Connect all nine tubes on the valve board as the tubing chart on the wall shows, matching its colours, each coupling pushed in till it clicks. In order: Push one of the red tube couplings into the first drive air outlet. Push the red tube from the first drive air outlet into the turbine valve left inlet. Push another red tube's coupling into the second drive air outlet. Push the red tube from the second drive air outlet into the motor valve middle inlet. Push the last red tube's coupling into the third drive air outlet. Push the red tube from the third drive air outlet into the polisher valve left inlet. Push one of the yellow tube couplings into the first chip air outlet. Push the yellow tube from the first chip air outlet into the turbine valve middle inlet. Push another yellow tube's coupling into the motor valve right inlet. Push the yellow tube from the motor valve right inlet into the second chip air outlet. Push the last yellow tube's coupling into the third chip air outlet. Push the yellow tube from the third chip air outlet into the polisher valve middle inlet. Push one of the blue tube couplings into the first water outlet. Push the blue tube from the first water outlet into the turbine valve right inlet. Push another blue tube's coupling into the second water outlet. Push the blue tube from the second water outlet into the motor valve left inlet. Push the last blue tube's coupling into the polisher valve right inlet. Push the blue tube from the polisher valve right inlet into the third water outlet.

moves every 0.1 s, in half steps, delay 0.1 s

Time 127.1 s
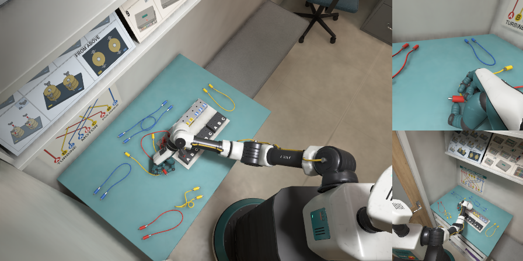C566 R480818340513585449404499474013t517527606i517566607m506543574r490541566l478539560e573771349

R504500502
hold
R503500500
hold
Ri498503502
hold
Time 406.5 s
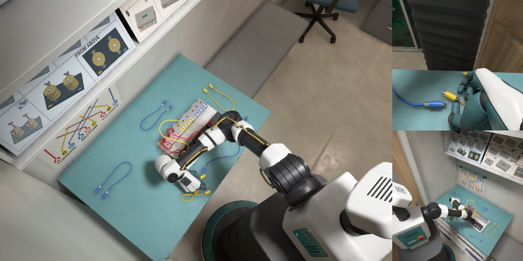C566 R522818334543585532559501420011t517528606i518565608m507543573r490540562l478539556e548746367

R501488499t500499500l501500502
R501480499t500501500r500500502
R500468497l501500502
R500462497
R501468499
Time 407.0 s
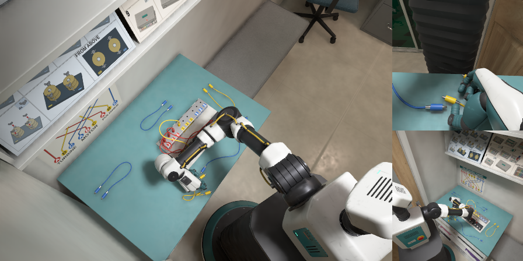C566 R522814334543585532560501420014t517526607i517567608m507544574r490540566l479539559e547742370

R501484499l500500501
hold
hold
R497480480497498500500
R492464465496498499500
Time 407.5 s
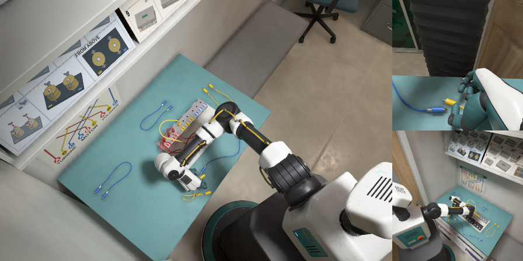C566 R522811334543584532560501420013t517527607i517567608m507544574r490540566l479539560e545737372

R479464461496502502500
R469478468499506504500
R464494485
R467504499504498498500
R480504503
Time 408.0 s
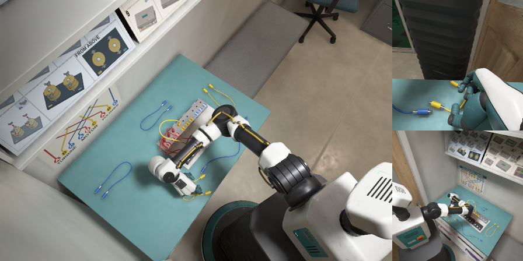C566 R515806327542586530558500419013t517527607i517567608m507544574r490540566l479539560e542738370

R492500500503498497500
hold
hold
hold
R533518523500510500500
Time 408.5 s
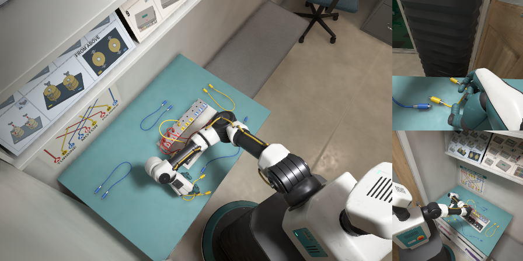C566 R513807328543585532559500420013t517527607i517567608m507544574r490540566l479539560e542743366

R563538546499518501500
R566548549
R545542531500506503500
R522530512500502500500
R507518501
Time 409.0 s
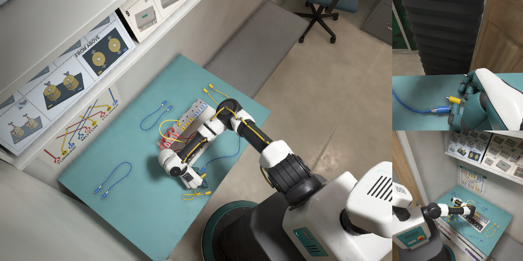C566 R525816336544585528552501415013t517527607i517567608m507544574r490540566l479539560e546734374

R500512497
hold
R499502499
hold
hold
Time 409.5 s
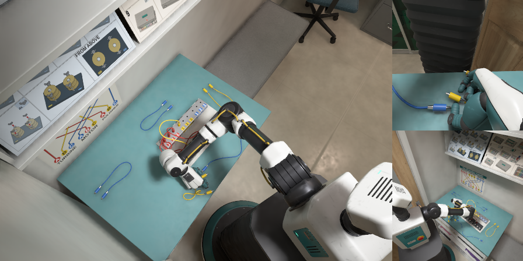C566 R525818336545585528552500415013t518527606i517567608m507544574r490540566l479539560e548738373

hold
hold
R501500499
hold
hold
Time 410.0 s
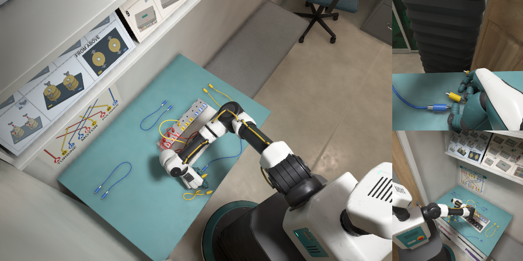C566 R525818336545585527553500415013t518527606i517567608m507544574r490540566l479539560e548738373

Rt500504500i501495500
Rt500505500
hold
Ri500495500
Ri500495500
Rt499501500i500495500
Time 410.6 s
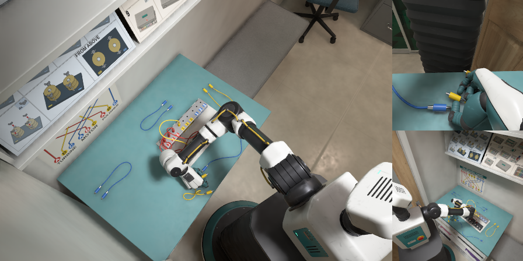C566 R525818336545585528553500415006t518532606i518562608m507544574r490540566l479539560e548737373

Rt499503500i500495500
Rt499501500i500500501
Rt500502499i501498499l500500499
Rt500505497i501495497m500500497r500500497l500500498
Rt500507497i501493497l500500497
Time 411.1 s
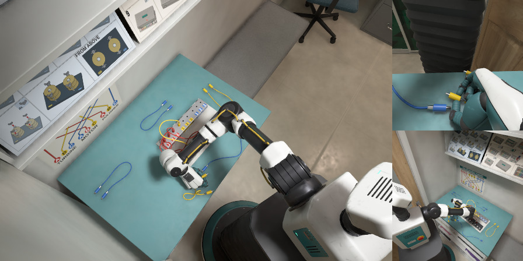C566 R525818336545585527552500415003t518533606i519558608m507544574r490540566l479539560e548737373

Rm500500497r500500497l501500497
Rm500500497r500500497
Rm500500497r500500497l501501497
Rm500500497r500500497
hold
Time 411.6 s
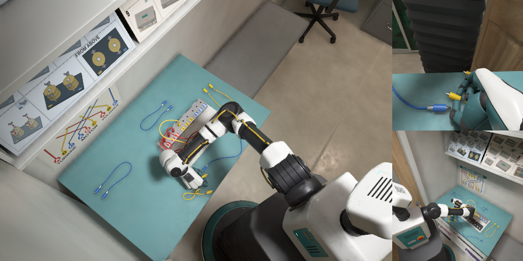C566 R525818336545585527553500415001t518534606i519557608m507544569r490540561l480539556e548738373

Rt500506497i501493497m500500497r500500497l500500498
hold
hold
Rm500500497r499501499l500501499
hold
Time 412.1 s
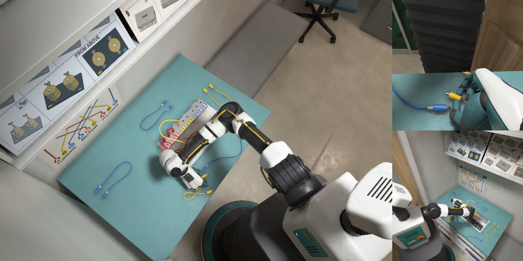C566 R525818336545585528553500415001t518534606i519557608m507544566r491540558l479540553e548738373

R500486500
R500468500m500501499r500501499l500501499
R500444489501502499500t500506498i501494497
R501424470500502494500t500504499i501496498r500502499
R500412445498502487500t500503499m500500502r500501501l500500501
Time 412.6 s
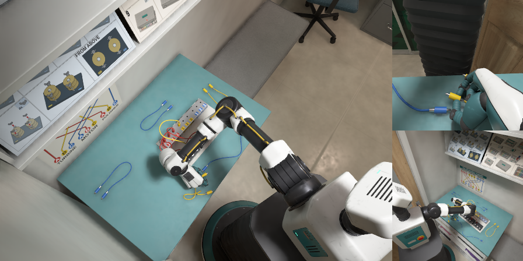C566 R525813336545585528552500415001t518534606i518557608m507545563r490541557l478542551e544730375

R496408419498500482500m500499503
R495402410498496482500
R492392415500492486500t501505498i501495498m500500501
R491382425500490492500i501494497m500501499r500500499
R491378431500490497500t501506497m500501498r500501499l501500499
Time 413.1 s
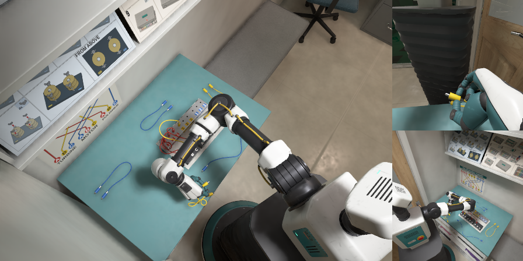C566 R524790318554579528554493416002t517534607i519557608m507544565r490542558l478542552e537725373

R491378431500494503500t501507497i501493496
R491380428496498507500r500501499l500500499
R491384422492502512500m500500499
R491388417486506515500
R492392412481510515500
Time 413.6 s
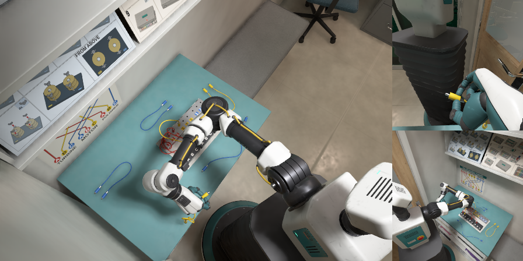C566 R521760301549582528558494419002t518534606i519556608m507545563r490543556l478542551e529723368

R493394411476512513500
R498394412475512512500
R501390412473510511500
R509388418475508509500
R518388426478504509500
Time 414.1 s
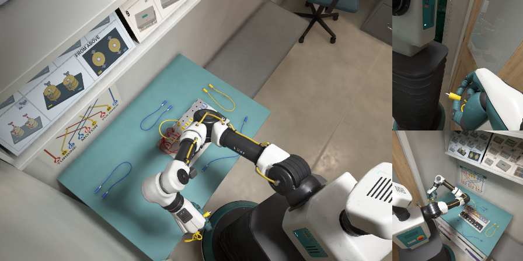C566 R520735280540591508552485416002t518534606i519556608m507545563r490543556l478542551e520728357

R527392440482502508500
R537394452486498509500
R547396468489498512500
R560392480492496517500t500506498
R566396491496496521500t500506497
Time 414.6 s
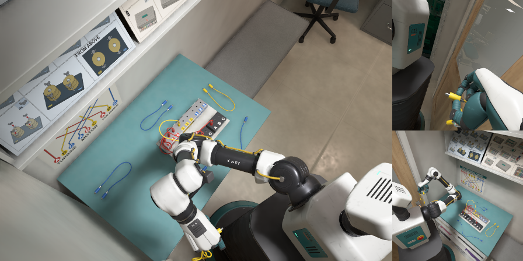C566 R527709266532595495553478418002t518534606i519556608m507545563r490543556l478542551e508729336

R568406501496496524500
R558424506496498521500t501507497
R548442507496500518500
R533464506497500511500
R516482504500500506500t501504498i501495497
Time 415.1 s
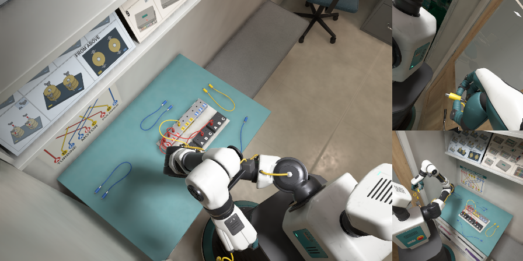C566 R540688266514599492558485420001t517534606i519557608m507545563r490543556l478542551e499713320

Rt501503499i501496498m500500501
Rm500499502r500499501l501499501
Rt500503499m500499503r500499502l501499502
hold
hold
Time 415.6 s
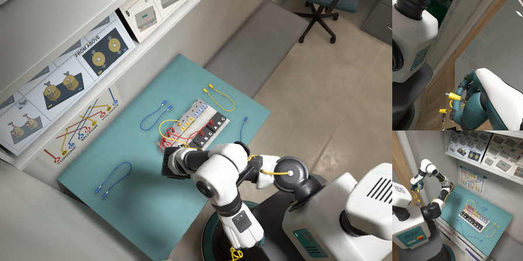C566 R542686267512599492559487420002t518534607i519557609m507544565r490542557l479541552e498711318

R506496497
hold
R504496496
hold
hold
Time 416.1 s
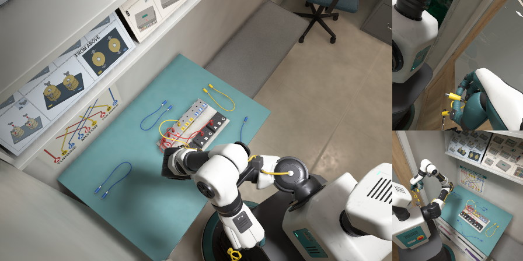C566 R542686267512599492559487420002t517534607i519557609m507544566r490542558l479541553e498711317

hold
E503499
R504498498 E519497
E547493
E580489
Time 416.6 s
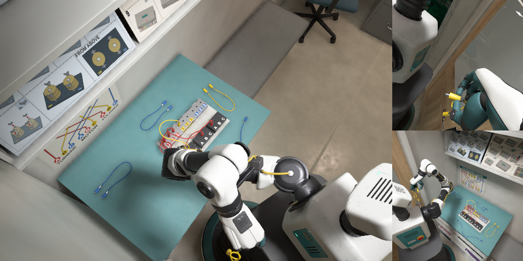C566 R542686267512599492559487420002t517534607i519557609m507544566r490542558l479541553e498711317

E610485
E631482
E640481
E634481
E616484
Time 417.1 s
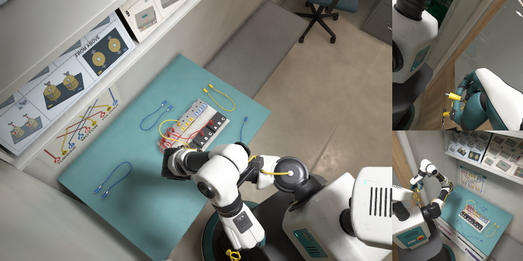C566 R542686267512599492559487420002t517534607i519557609m507544566r490542558l479541553e498711317

E585488
E550493
hold
hold
hold
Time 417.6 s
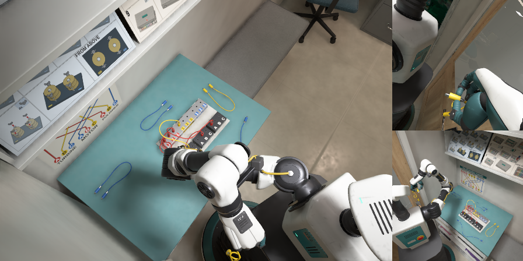C566 R542686267512599492559487420002t517534607i519557609m507544566r490542558l479541553e498711317

hold
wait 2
B500500499
B500500494
B500500486
B500500476
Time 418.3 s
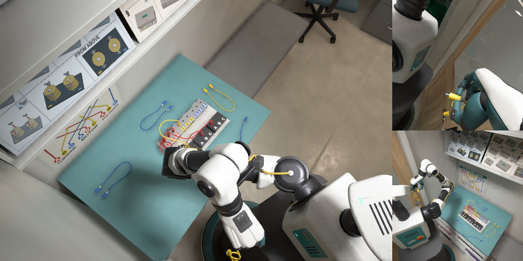C566 R542686267512599492558487420002t517534607i519557609m507544566r490542558l479541553e498711318

B500500466
B500499456
B500499448
B500500441
B500500436
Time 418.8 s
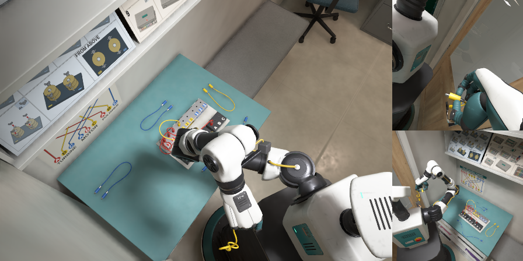C566 R542686278510599490544487411002t517534607i519557609m507544566r490542558l479541553e506711333

B500499429
B500499425
B500500423
B500500421
B501499421
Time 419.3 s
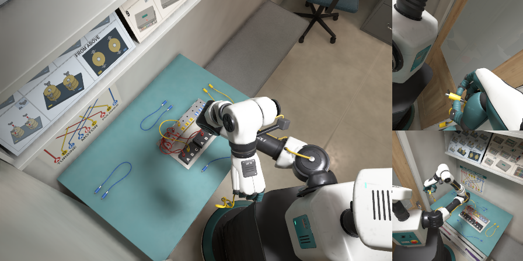C566 R547686296507599488518487403002t517534607i519557609m507544566r490542558l479541553e526711358

B501499421
B500500423
B500500426
B500499432
B500499437
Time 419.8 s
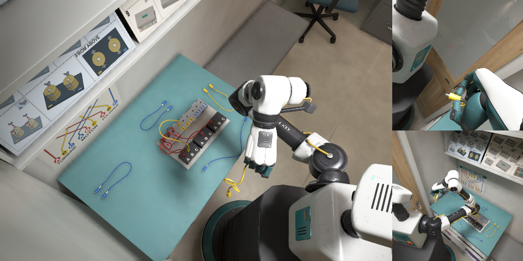C566 R556686312503599486489487402002t517534607i519557609m507544566r490542558l479541553e555711378

B500500444
B500500453
B500499460
B500499469
B500500479
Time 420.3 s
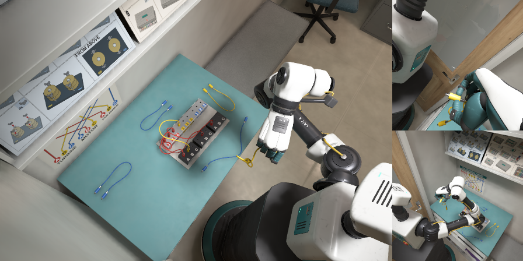C566 R565686321501599486471487405002t517534607i519557609m507544566r490542558l479541553e577711387

B500500489
hold
hold
hold
hold
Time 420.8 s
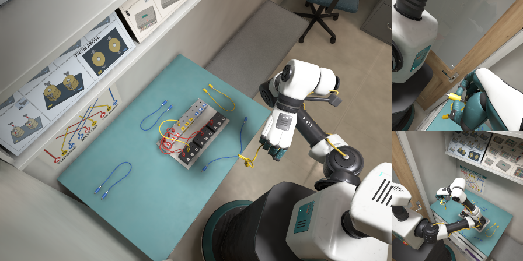C566 R566686322500599486468487406002t517534607i519557609m507544566r490542558l479541553e582711388

hold
hold
R499502496
R499514496e510516505
R500528497e508530506
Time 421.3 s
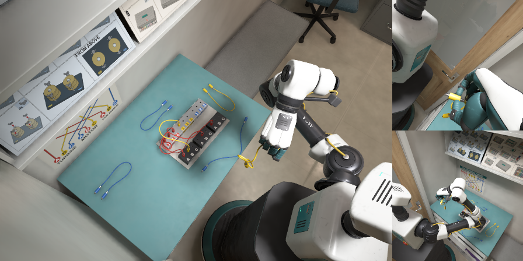C566 R566687322500599486468487406002t517534607i519557609m507544566r490542558l479541553e582711388

R500542497t501503499m500500501r500500501l500500501e505544506
R500548497e508550506
R499556496e516554509
R499552496e515550511
R500546497e509546508
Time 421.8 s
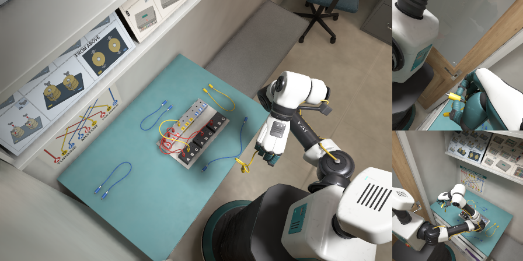C566 R566699322500599486468487406002t518533607i519557609m507544567r490542559l478541554e583722389

R500542497e508544509
R497544497e508544509
R497540497e505540509
R500538497e505540509
R502542496e506542510
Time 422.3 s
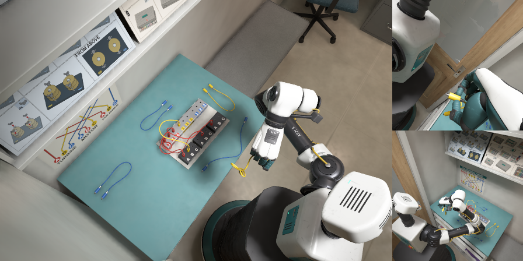C566 R565711323500599486468487406002t518533607i519557609m507544567r490542559l478541554e583734390

R500544497e506544510
R500546497e506544510
R500544497e506542510
R502542496e505542512
R502536496e501538510
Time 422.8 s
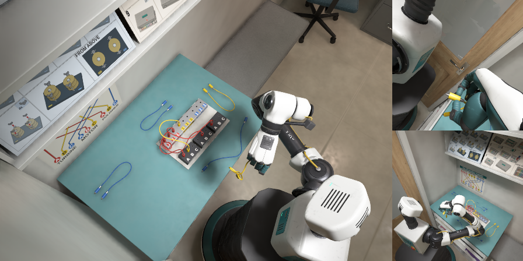C566 R565723323500599486468487406002t518533607i519557609m507544567r490542559l478541554e583745392

R502526496e497530508
R502512496e500516506
R503502495
hold
hold
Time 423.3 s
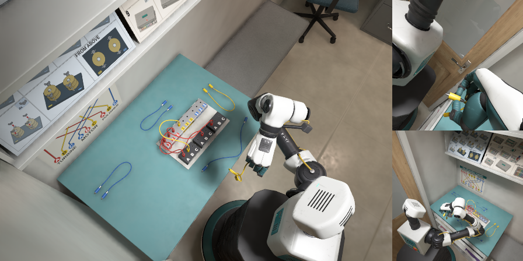C566 R566728322500599486468487406002t518533607i519557609m507544567r490542559l478541554e580750393

hold
hold
hold
R499498496
hold
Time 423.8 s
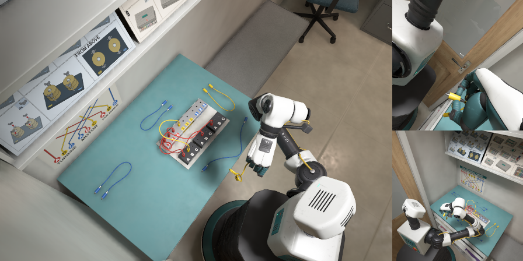C566 R566728322500599486468487406002t518533607i519557609m507544567r490542559l478541554e581750393

R502490496e511494504
R502478496e513482502
R503464495e513470499
R503454495501500501500e511460498
R502446496e506454495
